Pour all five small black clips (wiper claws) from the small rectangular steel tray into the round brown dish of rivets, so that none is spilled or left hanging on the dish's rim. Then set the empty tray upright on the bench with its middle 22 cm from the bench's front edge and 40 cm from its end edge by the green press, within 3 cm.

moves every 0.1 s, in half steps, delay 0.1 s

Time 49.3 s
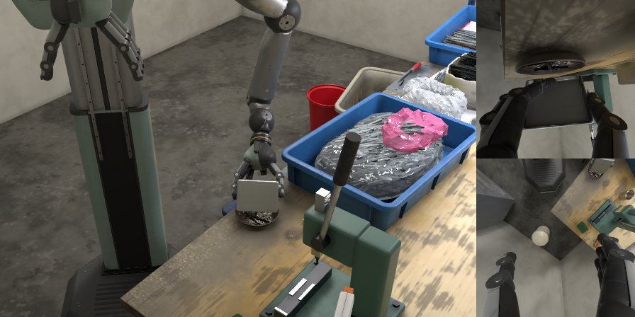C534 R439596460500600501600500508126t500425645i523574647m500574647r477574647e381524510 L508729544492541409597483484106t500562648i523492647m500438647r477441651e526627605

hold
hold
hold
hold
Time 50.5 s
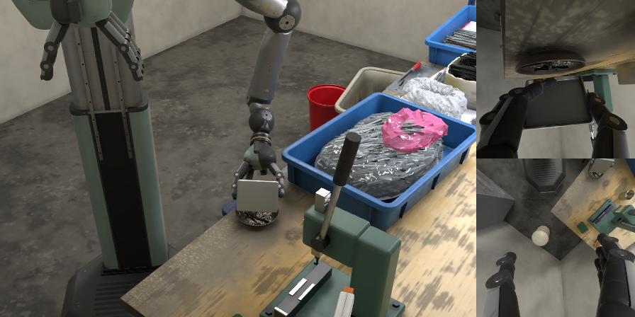C534 R439596460500600501600500508126t500425645i523574647m500574647r477574647e381524510 L508729544492541409597483484106t500562648i523492647m500438647r477441651e526627605

hold
hold
hold
hold
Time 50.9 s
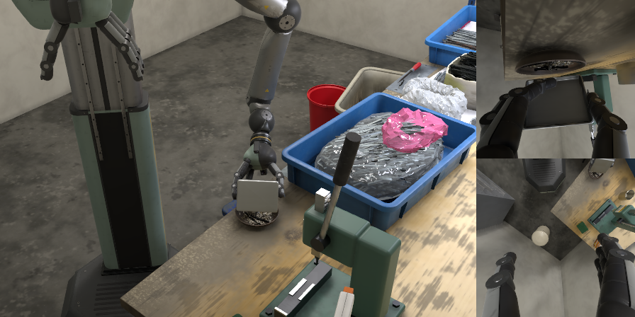C534 R439596460500600501600500508126t500425645i523574647m500574647r477574647e381524510 L508729544492541409597483484106t500562648i523492647m500438647r477441651e526627605

hold
hold
hold
hold
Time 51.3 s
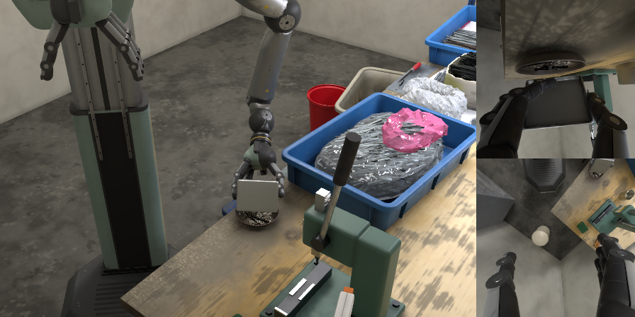C534 R439596460500600501600500508126t500425645i523574647m500574647r477574647e381524510 L508729544492541409597483484106t500562648i523492647m500438647r477441651e526627605

hold
hold
hold
hold
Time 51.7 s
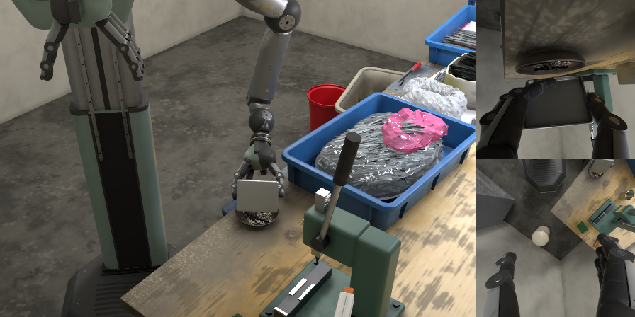C534 R439596460500600501600500508126t500425645i523574647m500574647r477574647e381524510 L508729544492541409597483484106t500562648i523492647m500438647r477441651e526627605

hold
hold
hold
L498488501508500498500
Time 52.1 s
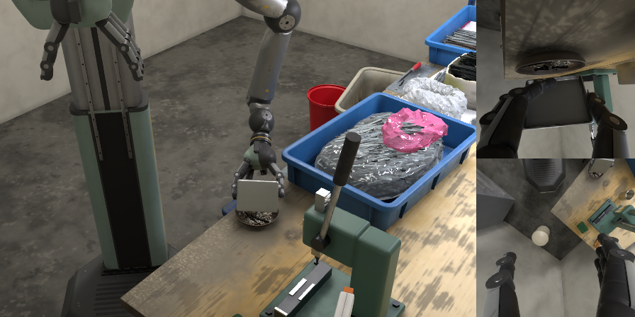C534 R439596460500600501600500508126t500425645i523574647m500574647r477574647e381524510 L508729544492541409597483484106t500562648i523492647m500438647r477441651e526627605

L498480501519500497500
L501474497528500497500
L502472495532500496500
L504474491534504496500
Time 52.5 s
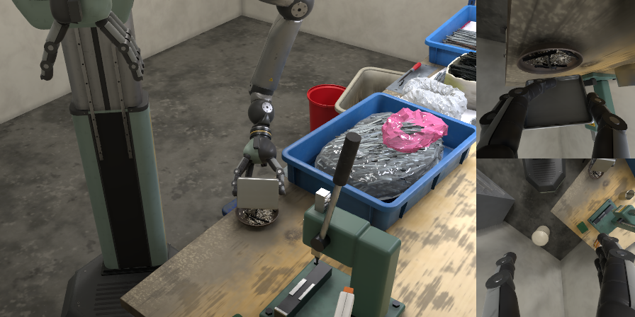C534 R439596460500600501600500508126t500425645i523574647m500574647r477574647e381524510 L509726544494555417597484482106t500562648i523492647m500438647r477441651e534618601

L506480490534508496500
L510486488529514496500
L514490488527520495500
L515492485527526495500
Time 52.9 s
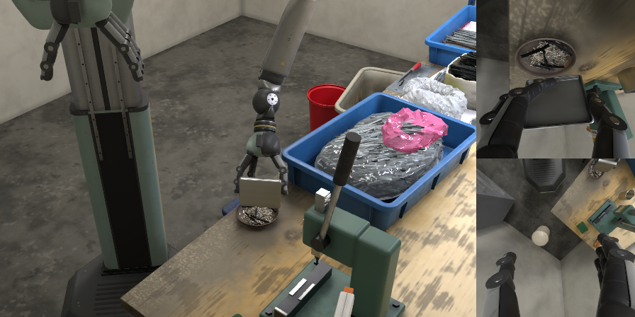C534 R439596459500600501600500508126t500425645i523574647m500574647r477574647e381524510 L511723541491573433595486471106t500562648i523492647m500438647r477441651e543601594

L517492484524528494500
L517492484523528492500
L516492483522528490500
L516492483520528491500
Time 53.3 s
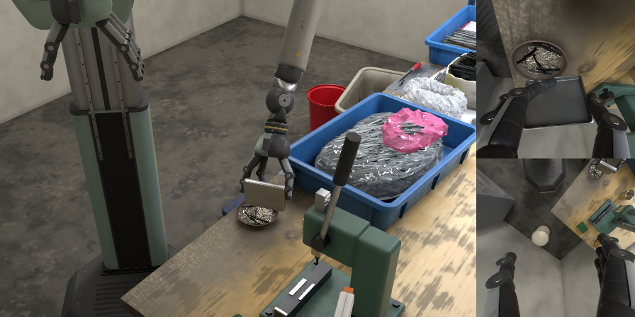C534 R439596459500600501600500508126t500425645i523574647m500574647r477574647e381524510 L514722539483584448587488453106t500562648i523493647m500438647r477441651e546589589

L516492483520528491500
L517492482519530490500
L516494483518530488500
L513496482516530487500
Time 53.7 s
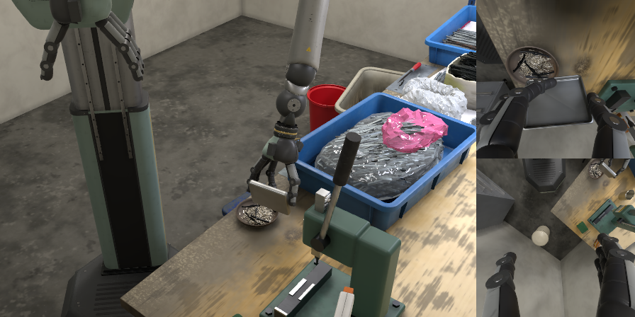C534 R439596459500600501600500508126t500425645i523574647m500574647r477574647e381524510 L519721534480592467572491431106t500562648i523493647m500438647r477441651e547584587

L513496482516530487500
L515496481515530485500
L514496479513530486500
L512496480512530484500
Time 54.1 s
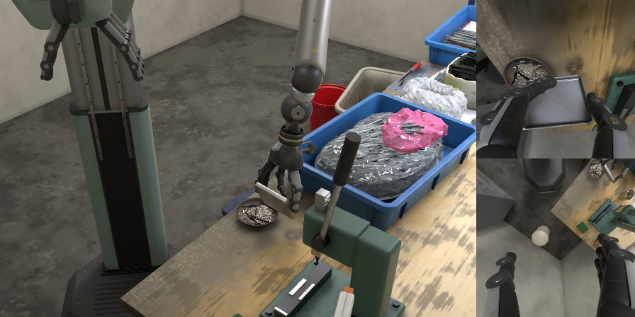C534 R439596459500600501600500508126t500425645i523574647m500574647r477574647e381524510 L522721530484597482554493416106t500562648i523493647m500438647r477441651e547587584

L513496482511530483500
L510496481511530483500
L511496483511530483500
L510498481508530482500
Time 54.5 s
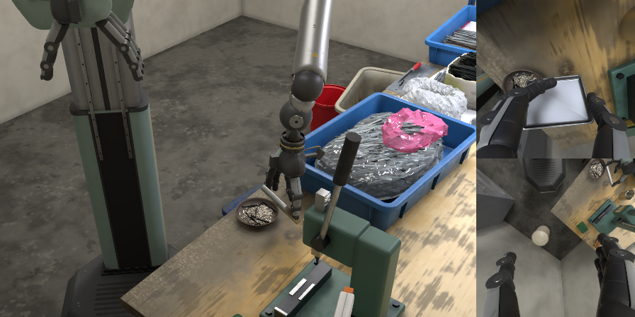C534 R439596459500600501600500508126t500425645i523574647m500574647r477574647e381524510 L525721526492599493532496405106t500562648i523493647m500438647r477441651e546592581

L510498481507530483500
L508500482506528481500
L508500482506528481500
L508500485505530479500
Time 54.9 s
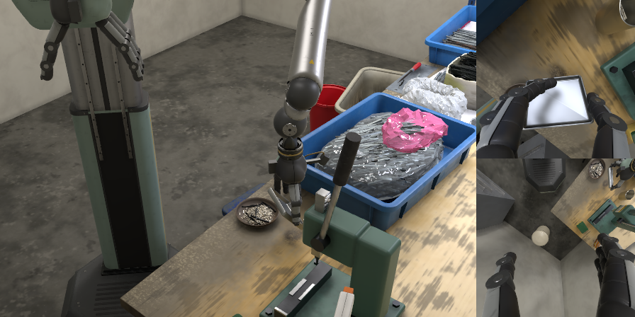C534 R439596459500600501600500508126t500425645i523574647m500574647r477574647e381524510 L528721521505600499509498400106t500562648i523493647m500438647r477441651e544598576

L508498485503530480500
L506500486502530478500
L507500483502528478500
L506502486499528478500
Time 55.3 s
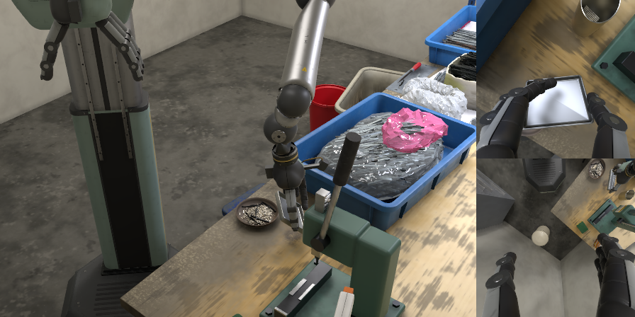C534 R439596459500600501600500508126t500425645i523574647m500574647r477574647e381524510 L531722518520598498486501401106t500562648i523493647m500438647r477441651e543603573

L506502486497528477500
L505502488497528477500
L503502489497528477500
L503506489494526476500
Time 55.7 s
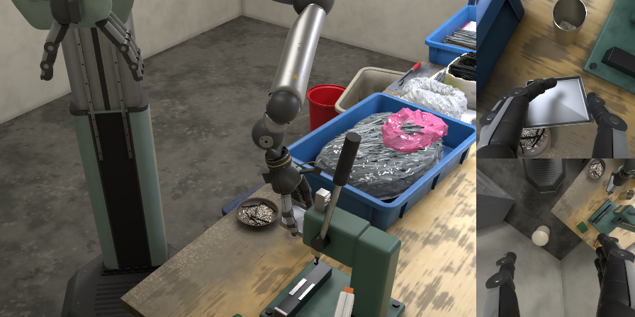C534 R439596459500600501600500508126t500425645i523574647m500574647r477574647e381524510 L533722514535593491466504406106t500562648i523493647m500438647r477441651e541606571

L502510490493524474500
L500516491492520472500e491518491
L499524494488516470500e489522488
L498532496486508469500
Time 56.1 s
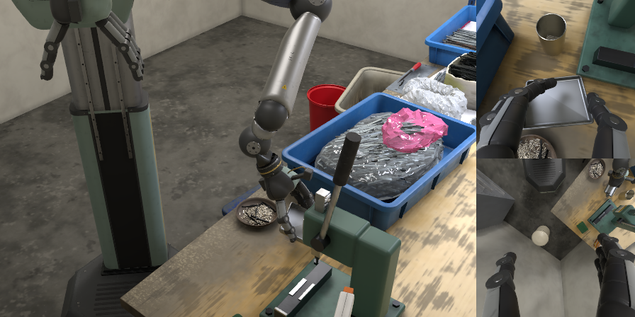C534 R439596460500600501600500508126t500425645i523574647m500574647r477574647e381524510 L534726511550584480451508413106t500562648i523493647m500438647r477441651e540609570

L496536502488502468500
L495534503488500470500
L493530504489500474500
L495524503491500482500
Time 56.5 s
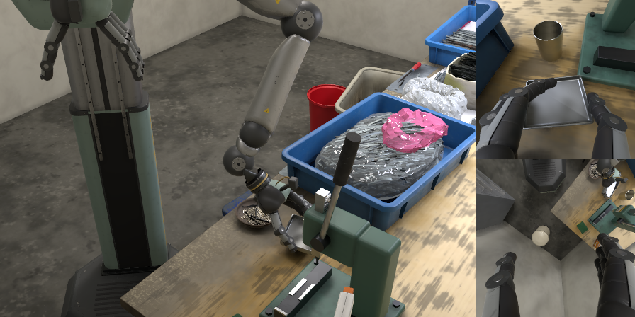C534 R439596460500600501600500508126t500425645i523574647m500574647r477574647e381524510 L534732511565571473451512414106t500562648i523493647m500438647r477441651e534618564

L496520502494500489500
L496510502
L496502502499500498500
hold
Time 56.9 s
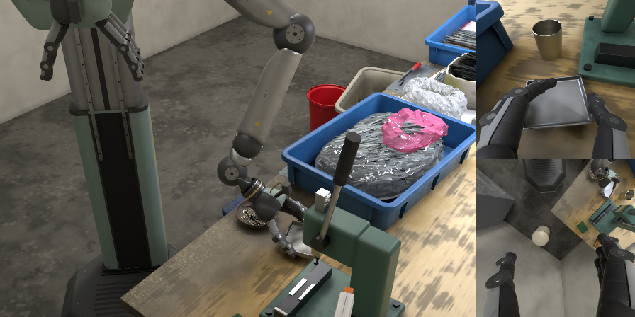C534 R439596459500600501600500508126t500425645i523574647m500574647r477574647e381524510 L534737511571563470452512413106t500562648i523493647m500438647r477441651e530623559

hold
hold
hold
hold
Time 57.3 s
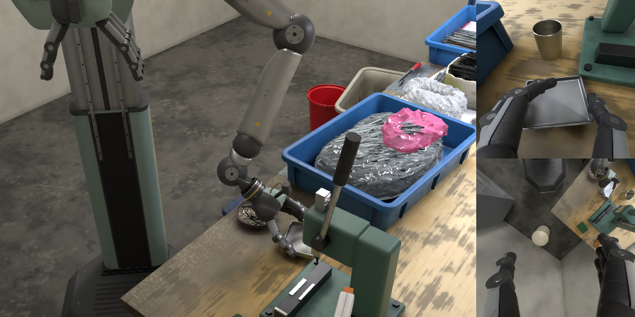C534 R439596459500600501600500508126t500425645i523574647m500574647r477574647e381524510 L534737511571563470452512413106t500562648i523493647m500438647r477441651e530623558

hold
hold
hold
hold
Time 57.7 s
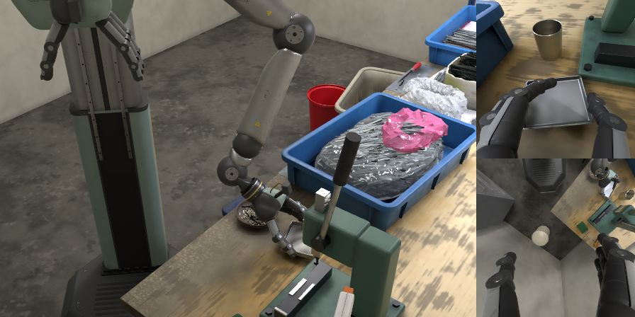C534 R439596459500600501600500508126t500425645i523574647m500574647r477574647e381524510 L534737511571563470452512413106t500562648i523493647m500438647r477441651e530623558

hold
hold
hold
hold
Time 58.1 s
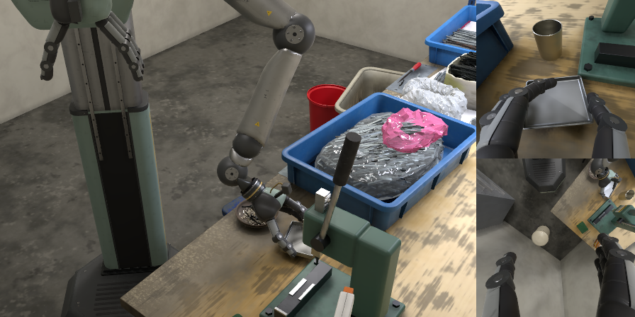C534 R439596459500600501600500508126t500425645i523574647m500574647r477574647e381524510 L534737511571563470452512413106t500562648i523493647m500438647r477441651e530623558

hold
hold
hold
L497500504
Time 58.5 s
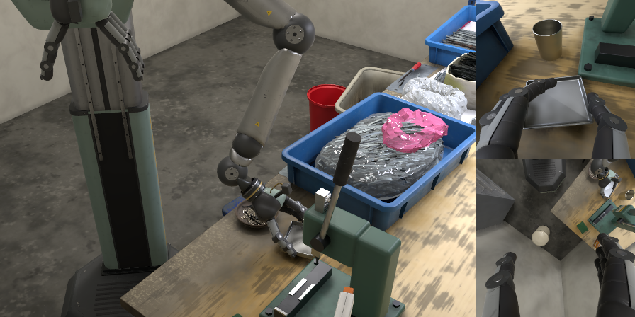C534 R439596459500600501600500508126t500425645i523574647m500574647r477574647e381524510 L534737511571563470452512413106t500562648i523493647m500438647r477441651e530623558

L499504503
L498506501
L498508501
L496510502
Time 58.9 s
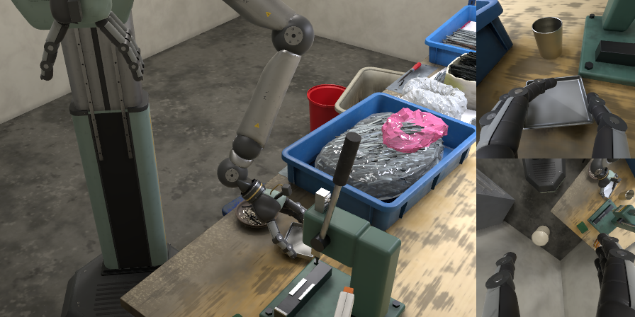C534 R439596459500600501600500508126t500425645i523574647m500574647r477574647e381524510 L534738511571563470452512413106t500562648i523493647m500438647r477441651e529623558

L497510504
L499508503
L499496503i500501498
L499496503
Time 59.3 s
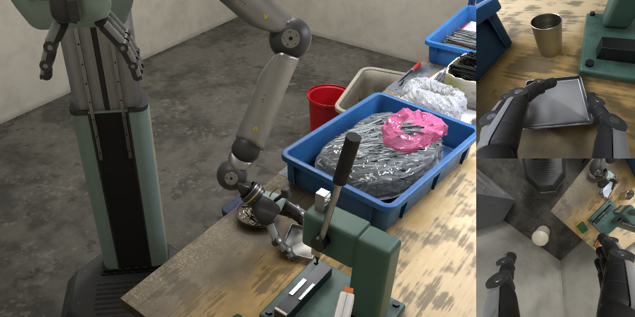C534 R439595460500600501600500508126t500425645i523574647m500574647r477574647e381524510 L534740511572563470452513413106t500562648i523493647m500438647r477441651e528625558

hold
hold
hold
hold
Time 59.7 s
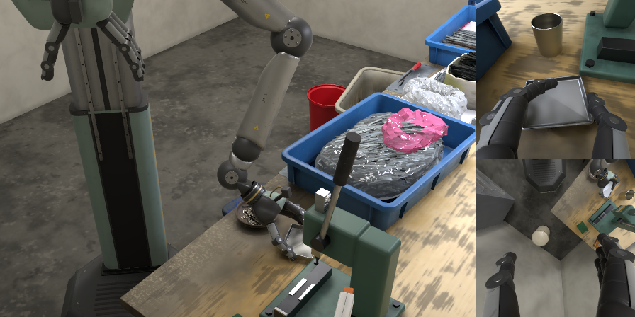C534 R439596459500600501600500509126t500425645i523574647m500574647r477574647e381524510 L534740511571563470452513413106t500561648i523494645m500438647r477441651e528625558

hold
hold
hold
hold
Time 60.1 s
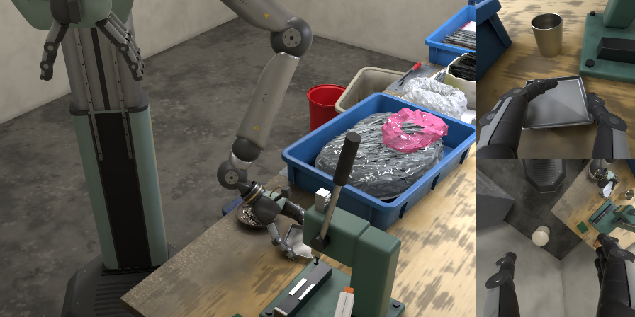C534 R439596459500600501600500508126t500425645i523574647m500574647r477574647e381524510 L534740511571563470452513413106t500561648i523494645m500438647r477441651e528625558

Lt500496504i500490501m500499502r500500502
Lt500490505i500489502r500504503
Lt500489505i500483505m500498501r500507503
Lt500488504i500483504m500495500r500503502
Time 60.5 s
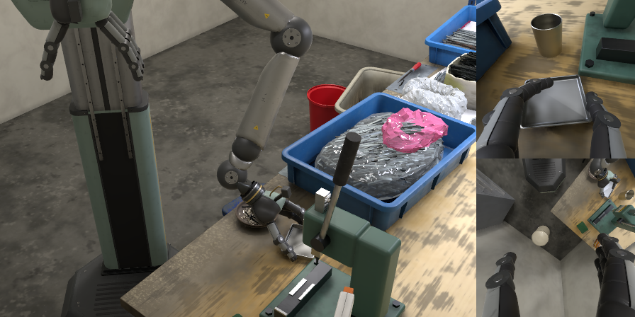C534 R439596460500600501600500508126t500425645i523574647m500574647r477574647e381524510 L534739511571563470452512413106t500560650i523485646m500436648r477437651e528624558

Lt500495502i500482503m500494499r500498500
Lt500504500i500482502r500494499
Lt500515495i500482501m500494499r500489495
Lt500525490i500482500r500486494
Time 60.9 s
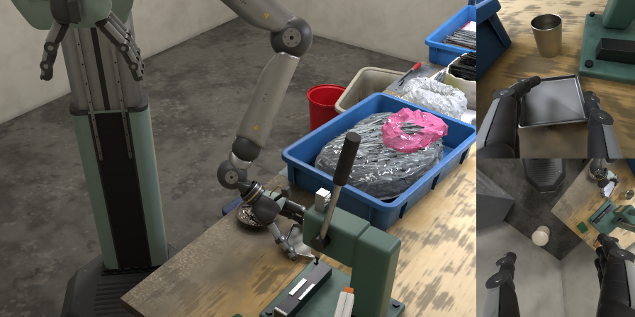C534 R439596459500600501600500508126t500425645i523574647m500574647r477574647e381524510 L534739511571563470452512413112t500560652i523464651m500431647r477431650e528624558

Lt500522490i500482499r500493497
Lt500510495i500482498r500500499
Lt500500499i500483497r500499499
Lt500496501i500486497
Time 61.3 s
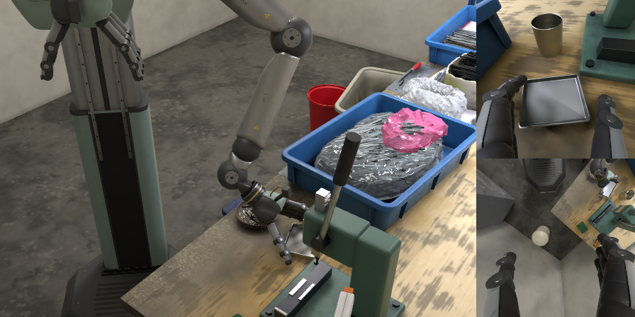C534 R439596459500600501600500508126t500425645i523574647m500574647r477574647e381524510 L534740511571563470452512413126t500580644i523443650m500426647r477424647e528624558

Lt500497501i500490498r500501500
Li500493499
Li500494499r500503501
Li500495499r500503500
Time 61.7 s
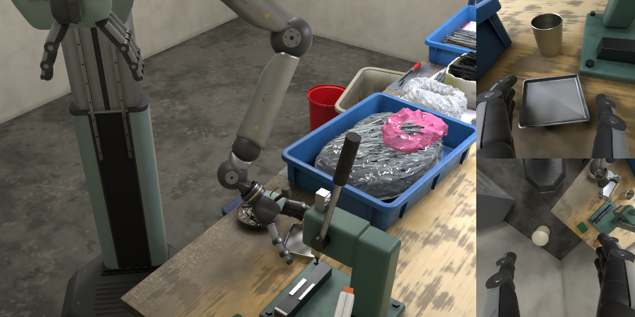C534 R439596459500600501600500508126t500425645i523574647m500574647r477574647e381524510 L534740511571563470452512413126t500576645i523431648m500426647r477423646e528625558

Lr500502500
hold
hold
hold
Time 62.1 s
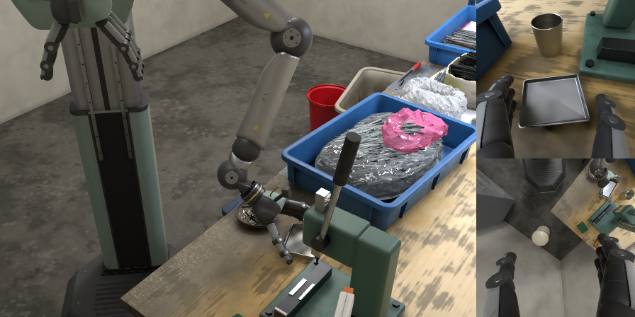C534 R439596459500600501600500508126t500425645i523574647m500574647r477574647e381524510 L534740511571563470452512413126t500576645i523426647m500426647r477426647e528625558

L498482501
L496462502
L489436506
L478416510
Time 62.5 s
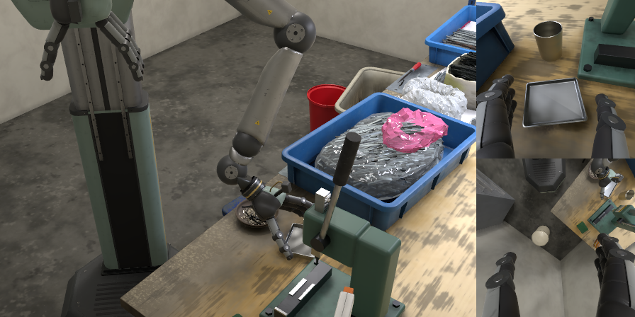C534 R439596459500600501600500508126t500425645i523574647m500574647r477574647e381524510 L533734511571563470452512413126t500576645i523426647m500426647r477426647e530622559

L467410515
L458416520
L458434518
L461454516
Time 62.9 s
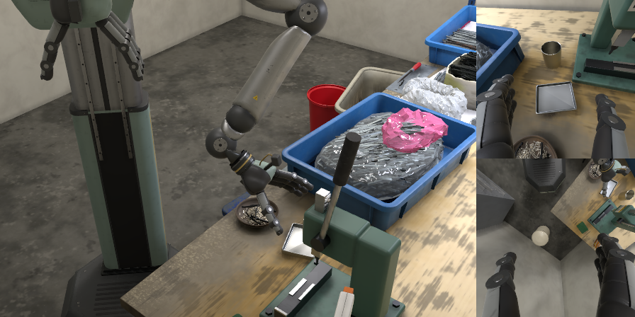C534 R439596460500600501600500508126t500425645i523574647m500574647r477574647e381524510 L526716514571564470452512413126t500576645i523426647m500426647r477426647e537613563

L476476510
hold
hold
hold
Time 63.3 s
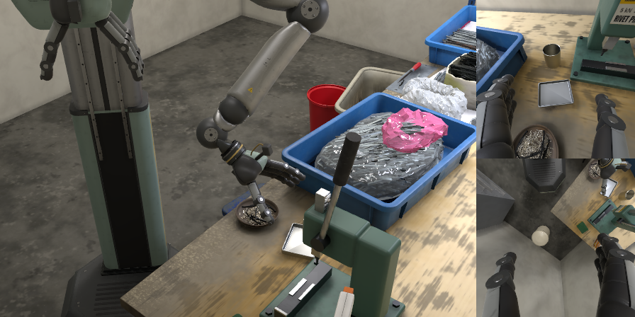C534 R439596459500600501600500508126t500425645i523574647m500574647r477574647e381524510 L522712516571563470452512413126t500576645i523426647m500426647r477426647e538612564

hold
hold
hold
hold
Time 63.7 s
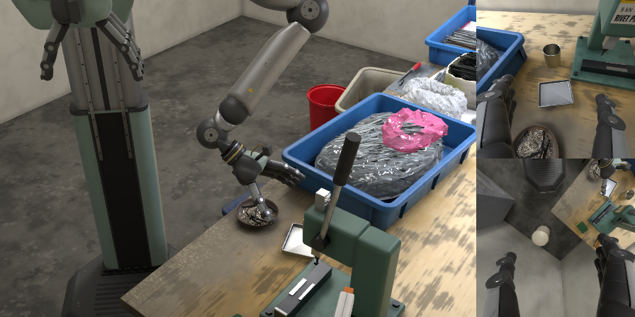C534 R439596459500600501600500508126t500425645i523574647m500574647r477574647e381524510 L522712516571563470452512413126t500576645i523426647m500426647r477426647e538612564

hold
hold
hold
hold
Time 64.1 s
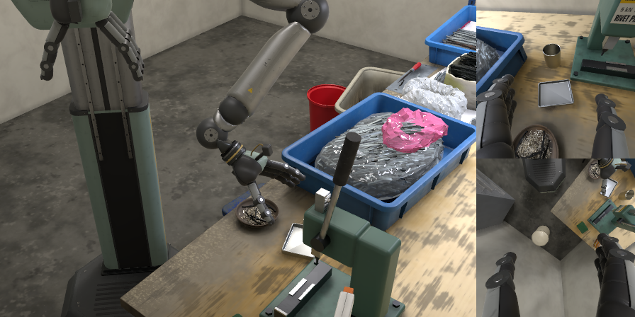C534 R439596459500600501600500508126t500425645i523574647m500574647r477574647e381524510 L522712516571563470452512413126t500576645i523426647m500426647r477426647e538612564

hold
hold
hold
hold
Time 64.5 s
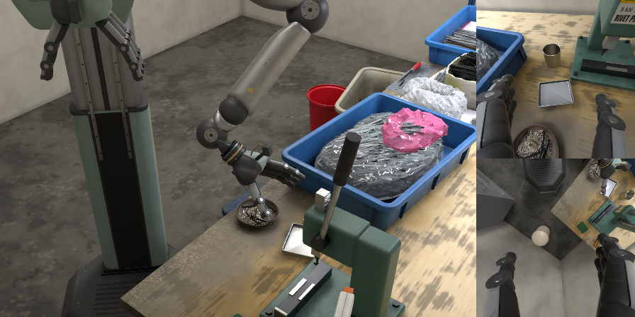C534 R439596459500600501600500508126t500425645i523574647m500574647r477574647e381524510 L522712516571563470452512413126t500576645i523426647m500426647r477426647e538612564

hold
hold
hold
hold
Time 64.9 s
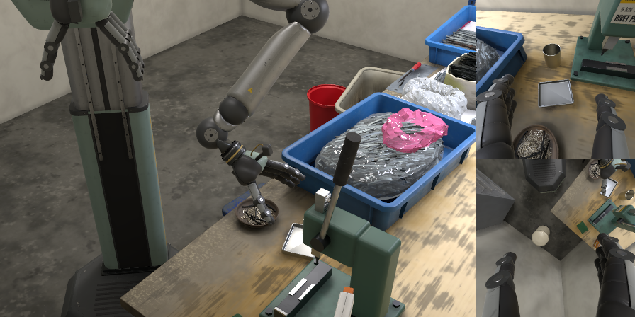C534 R439596459500600501600500508126t500425645i523574647m500574647r477574647e381524510 L522712516571563470452512413126t500576645i523426647m500426647r477426647e538612564

hold
hold
hold
hold
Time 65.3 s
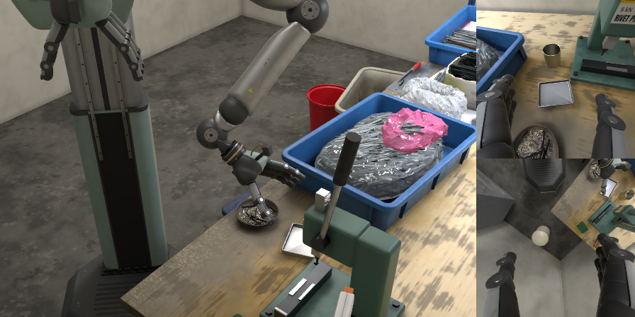C534 R439596459500600501600500508126t500425645i523574647m500574647r477574647e381524510 L522712516571563470452512413126t500576645i523426647m500426647r477426647e538612564

hold
hold
hold
hold
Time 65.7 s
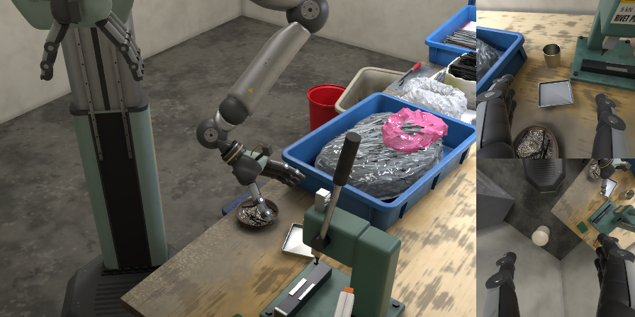C534 R439596459500600501600500508126t500425645i523574647m500574647r477574647e381524510 L522712516571563470452512413126t500576645i523426647m500426647r477426647e538612564

hold
hold
hold
hold
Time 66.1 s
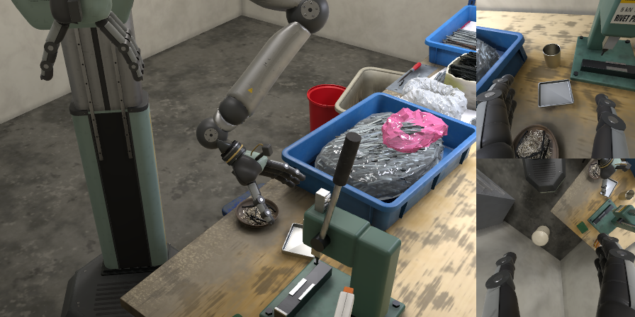C534 R439596459500600501600500508126t500425645i523574647m500574647r477574647e381524510 L522712516571563470452512413126t500576645i523426647m500426647r477426647e538612564

hold
hold
hold
hold
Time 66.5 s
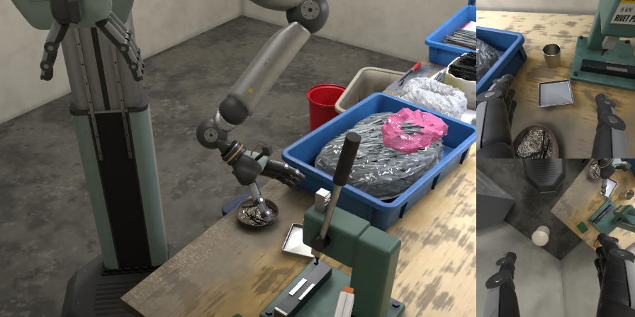C534 R439596459500600501600500508126t500425645i523574647m500574647r477574647e381524510 L522712516571563470452512413126t500576645i523426647m500426647r477426647e538612564

hold
hold
hold
hold
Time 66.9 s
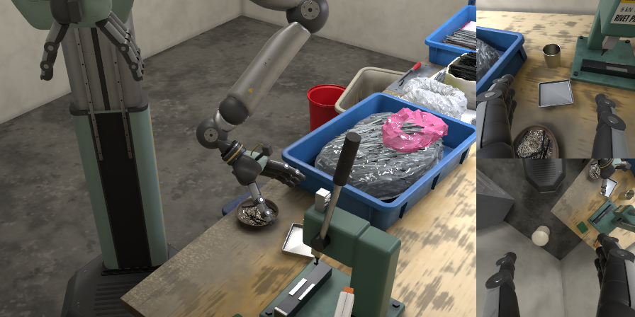C534 R439596459500600501600500508126t500425645i523574647m500574647r477574647e381524510 L522712516571563470452512413126t500576645i523426647m500426647r477426647e538612564

hold
hold
hold
hold
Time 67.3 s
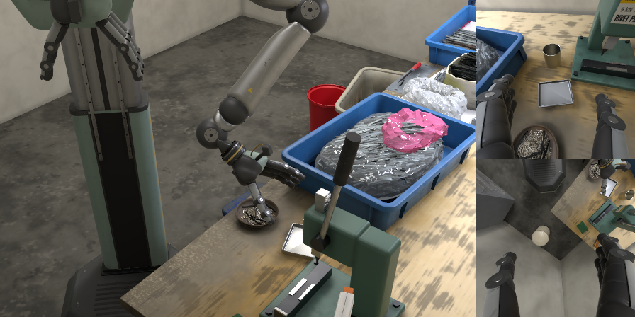C534 R439596459500600501600500508126t500425645i523574647m500574647r477574647e381524510 L522712516571563470452512413126t500576645i523426647m500426647r477426647e538612564

hold
hold
hold
hold
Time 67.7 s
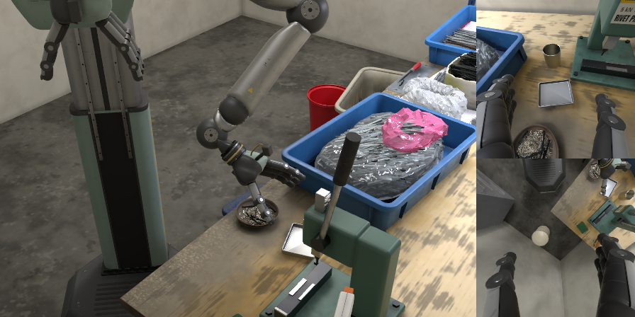C534 R439596459500600501600500508126t500425645i523574647m500574647r477574647e381524510 L522712516571563470452512413126t500576645i523426647m500426647r477426647e538612564

hold
hold
hold
hold
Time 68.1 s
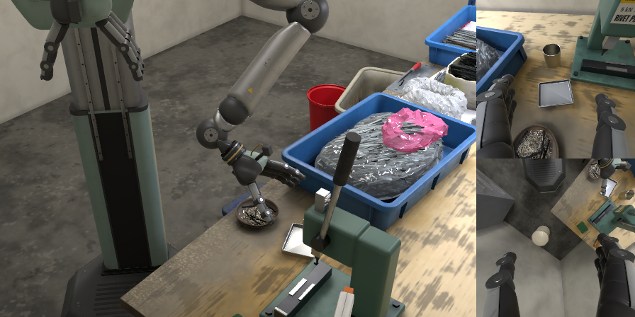C534 R439596459500600501600500508126t500425645i523574647m500574647r477574647e381524510 L522712516571563470452512413126t500576645i523426647m500426647r477426647e538612564

hold
hold
hold
hold
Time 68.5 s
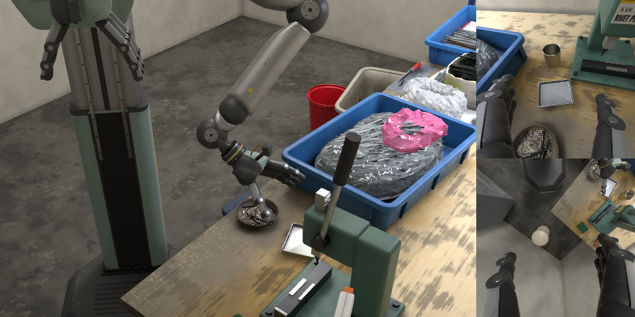C534 R439596459500600501600500508126t500425645i523574647m500574647r477574647e381524510 L522712516571563470452512413126t500576645i523426647m500426647r477426647e538612564

hold
hold
hold
hold
